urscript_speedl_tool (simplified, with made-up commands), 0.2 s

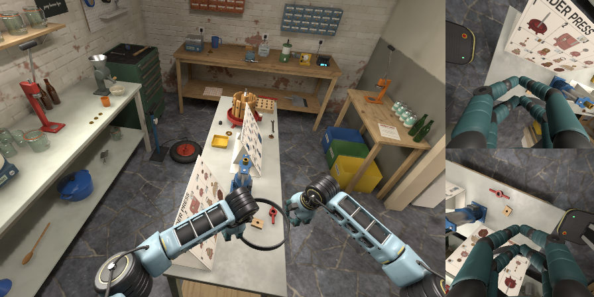R 288 687 441, -5 97 25, 23 25 -94, 0, tips 19 -7 131, 19 7 130, -19 7 130, -19 -6 131. L 58 687 386, -7 97 24, -24 -25 94, 0, tips 19 5 130, 19 -8 130, -19 -7 130, -19 6 130. Base. Camera 1022, 4 66 75, 100 -6 0

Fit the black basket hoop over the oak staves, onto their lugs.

right: speedl(in_tool([0.000, 0.000, 0.000, 0.00, 0.00, 0.00]), a=5)
right: rq_move(255)
right: set_thumb([0.000, 0.000, 0.000])
right: set_index([0.000, 0.000, 0.000])
right: set_middle([0.000, 0.000, 0.000])
right: set_ring([0.000, 0.000, 0.000])
left: speedl(in_tool([0.000, 0.000, 0.000, 0.00, 0.00, 0.00]), a=5)
left: rq_move(255)
left: set_thumb([0.000, 0.000, 0.000])
left: set_index([0.000, 0.000, 0.000])
left: set_middle([0.000, 0.000, 0.000])
left: set_ring([0.000, 0.000, 0.000])
set_base([0.000, 0.021, -0.03])
